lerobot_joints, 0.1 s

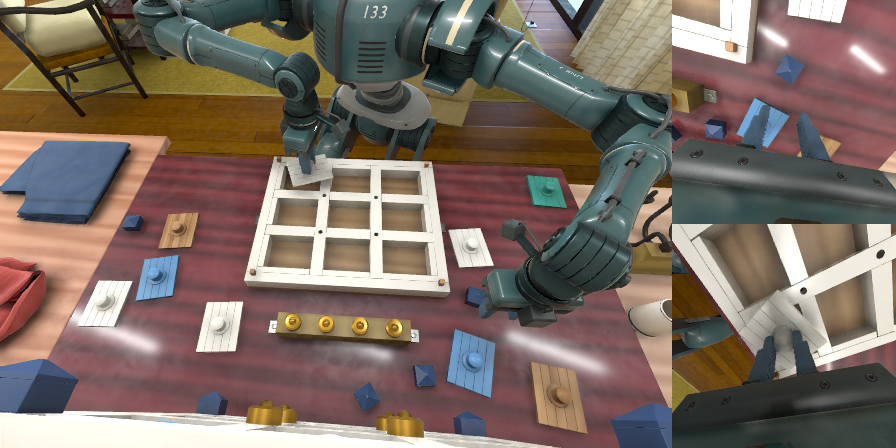R joints 97 11 -93 110 -84 87 -10, 330 31 96, 0 -1 -100, 95 32 0, 23. L joints 76 80 -73 90 88 -93 41, 419 499 85, 0 -1 -100, -51 86 -1, 37. Torso joints 332. Base. Camera 691 362 599, -44 -32 -84, -56 83 -2
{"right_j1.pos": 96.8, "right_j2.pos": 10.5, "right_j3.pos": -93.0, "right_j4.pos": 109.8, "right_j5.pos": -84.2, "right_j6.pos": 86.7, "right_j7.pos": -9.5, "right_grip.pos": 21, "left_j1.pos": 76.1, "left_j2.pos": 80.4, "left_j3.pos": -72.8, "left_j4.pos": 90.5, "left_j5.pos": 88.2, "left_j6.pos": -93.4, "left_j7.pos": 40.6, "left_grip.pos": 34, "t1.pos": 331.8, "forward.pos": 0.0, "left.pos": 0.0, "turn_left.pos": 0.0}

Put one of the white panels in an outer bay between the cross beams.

{"right_j1.pos": 96.9, "right_j2.pos": 0.8, "right_j3.pos": -93.2, "right_j4.pos": 106.5, "right_j5.pos": -84.3, "right_j6.pos": 85.3, "right_j7.pos": 10.2, "right_grip.pos": 0, "left_j1.pos": 79.4, "left_j2.pos": 77.0, "left_j3.pos": -75.5, "left_j4.pos": 75.1, "left_j5.pos": 86.7, "left_j6.pos": -93.2, "left_j7.pos": 28.4, "left_grip.pos": 34, "t1.pos": 332.2, "forward.pos": 0.0, "left.pos": 0.0, "turn_left.pos": 0.0}
